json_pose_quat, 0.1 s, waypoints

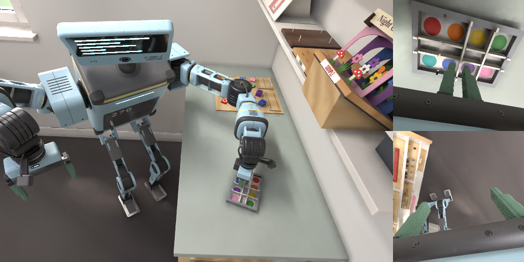R 467 -372 270, 0 0 -100, 0 -100 0, 110. L 644 220 42, -1 0 -100, 58 -82 0, 14. Base. Camera 982 -276 856, -57 43 -70, 56 83 5
{"right": {"position": [0.467, -0.372, 0.270], "rotation": [0.000, 1.000, 0.000, 0.000], "gripper": 0.110}, "left": {"position": [0.644, 0.220, 0.042], "rotation": [0.001, 0.953, 0.302, -0.003], "gripper": 0.014}, "base": [0.000, 0.000, 0.000]}

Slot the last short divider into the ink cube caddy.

{"right": {"position": [0.465, -0.371, 0.270]}, "left": {"position": [0.614, 0.264, 0.070], "rotation": [0.000, 0.932, 0.363, -0.001], "gripper": 0.027}}
